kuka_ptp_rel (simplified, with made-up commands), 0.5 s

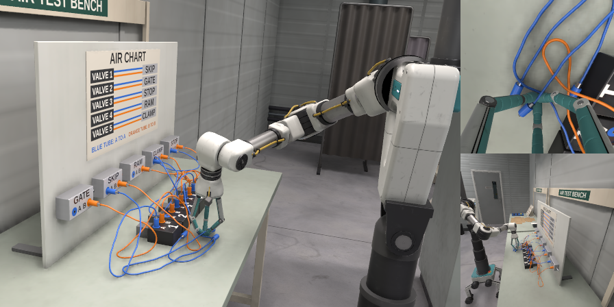R joints 53 47 -82 113 50 -91 82, 506 -244 18, 9 -21 -97, 96 -25 14, 0, tips 0 -5 200, 1 3 200, -6 4 201. Torso joints 486. Base. Camera 183 948 607, 21 -94 -26, -97 -23 7

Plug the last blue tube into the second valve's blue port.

PTP_REL {A1 4.56, A2 1.71, A3 2.20, A4 4.96, A5 5.47, A6 -5.16, A7 0.87}
GRIP(9.8)
SET_thumb({thumb_x 0.0, thumb_y -7.7, thumb_z 3.7})
SET_index({index_x 8.7, index_y 5.0, index_z 5.8})
SET_middle({middle_x -9.3, middle_y 5.0, middle_z 5.7})
